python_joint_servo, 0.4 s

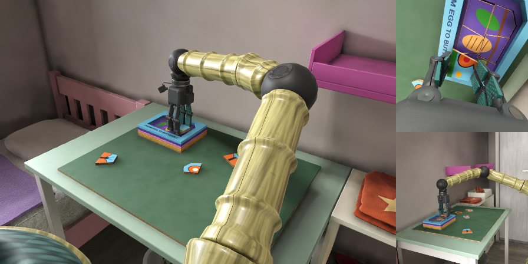R joints 117 29 56 71 -58 -81 -20, 905 -203 85, -4 3 -100, 79 -61 -6, 55. Torso joints 414. Camera -114 -228 619, 87 -4 -49, -3 -100 2
arm.servo_j([2.044, 0.498, 0.982, 1.244, -1.010, -1.421, -0.341])
arm.gripper.move(0.055)
torso.move(0.414)

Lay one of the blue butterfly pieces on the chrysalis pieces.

arm.servo_j([2.035, 0.497, 0.974, 1.247, -1.010, -1.411, -0.341])
arm.gripper.move(0.052)
